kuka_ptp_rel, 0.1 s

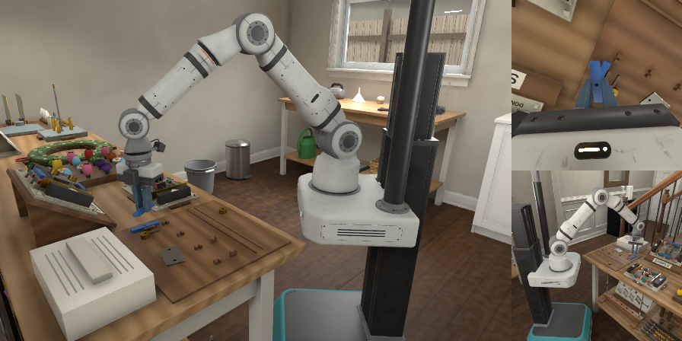R joints -22 39 92 1 49 -53, 602 220 61, 0 1 -100, -96 26 0, 15. Torso joints 406. Base. Camera 257 1040 459, 5 -94 -33, -100 -6 0

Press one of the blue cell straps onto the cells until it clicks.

PTP_REL {A1 2.87, A2 0.07, A3 -0.22, A4 -0.05, A5 -0.28, A6 -11.10}
GRIP(0.2)
